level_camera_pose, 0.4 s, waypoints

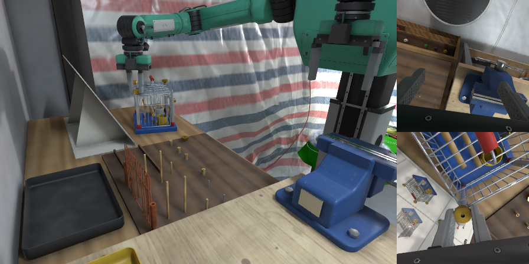R -219 218 900, 0 100 -1, 100 0 -7, 24. L 313 104 568, 0 100 0, 59 0 -81, 110. Base. Camera 387, 1 39 92, 100 -2 0
R445555475500600499600500493024 L578526392500600500559500419110 B500500500

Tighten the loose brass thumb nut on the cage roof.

R445555475500600500596500473016
